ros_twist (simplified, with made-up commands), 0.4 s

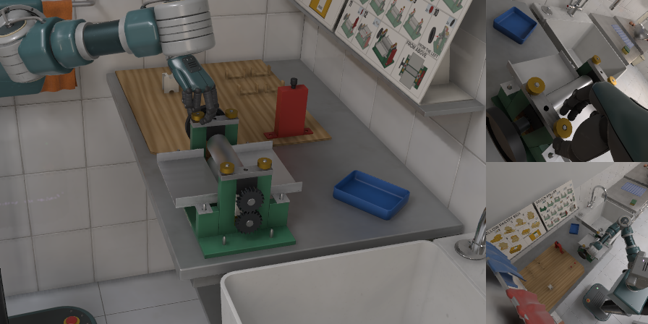R 425 -147 1029, -1 0 -100, 41 -91 -1, 33, tips 15 23 124, 24 71 125, 6 71 125, -10 40 66, -21 39 59. Base. Camera -12 -1479 1739, 33 79 -51, 93 -35 6

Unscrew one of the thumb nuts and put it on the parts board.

twist: {linear: {x: 0.001, y: 0.001, z: 0.000}, angular: {x: 0.00, y: 0.00, z: 0.00}}
gripper: {position: 0.024}
thumb: {thumb_x: 0.000, thumb_y: 0.008, thumb_z: 0.000}
index: {index_x: 0.000, index_y: -0.012, index_z: 0.000}
middle: {middle_x: 0.000, middle_y: -0.014, middle_z: 0.000}
ring: {ring_x: 0.000, ring_y: 0.000, ring_z: 0.000}
little: {little_x: 0.000, little_y: 0.000, little_z: 0.000}
cmd_vel: {linear: {x: 0.000, y: 0.000}, angular: {z: 0.000}}
